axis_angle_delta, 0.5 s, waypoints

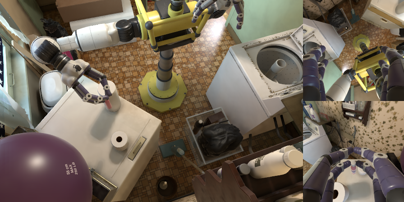R 572 -591 457, 65 57 -50, 66 -75 0, 0, tips 30 -11 234, 29 11 234, -29 20 234, -29 -22 234. L 395 84 606, 0 0 -100, -48 -87 0, 202, tips 29 117 235, 29 -117 235, -29 -117 235, -29 117 235. Camera 1101 -515 1452, -39 13 -91, 31 95 0

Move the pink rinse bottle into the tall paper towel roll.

right position: -11.5 1.0 0.9; rotation: 0.03 0.03 1.00 3.2; thumb: 0.0 0.2 -0.1; index: 0.0 -0.3 -0.1; middle: 0.0 -0.3 -0.1; ring: 0.0 0.3 -0.1
left position: 0.0 0.0 0.0; rotation: 0.67 -0.74 -0.04 0.1
